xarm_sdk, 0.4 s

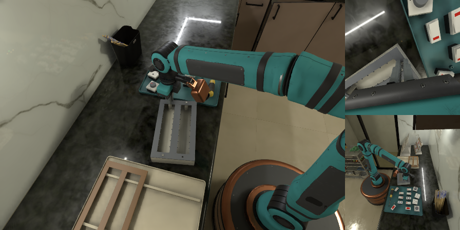R 573 -356 61, 0 0 -100, -39 -92 0, 8. Base. Camera 513 157 692, 6 -57 -82, -100 -6 -3
arm.set_servo_cartesian([572.8, -355.8, 61.3, 179.9, 0.0, -22.8])
arm.set_gripper_position(60)
base.move(0.0, 0.0, 0.0)

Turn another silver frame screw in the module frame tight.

arm.set_servo_cartesian([572.7, -356.2, 61.9, 179.9, 0.0, -22.8])
arm.set_gripper_position(170)
base.move(-0.1, -0.1, 0.0)
